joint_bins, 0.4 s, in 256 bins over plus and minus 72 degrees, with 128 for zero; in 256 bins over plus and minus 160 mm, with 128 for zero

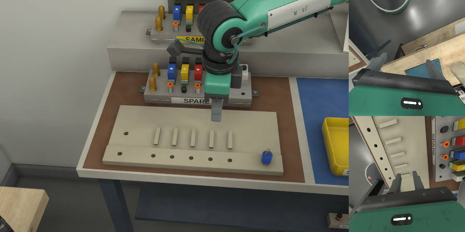R joints 87 47 -95 109 -95 84 31, 548 -208 75, 1 0 -100, 53 -85 0, 32. L joints 70 58 -51 117 -89 114 -125, 497 316 220, 0 0 -100, 0 100 0, 110. Torso joints 676. Base. Camera 226 255 636, 49 -50 -72, -75 -66 -5

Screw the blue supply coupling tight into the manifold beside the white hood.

129 135 126 149 126 128 60 75 128 128 128 128 128 128 128 255 127 128 128 128
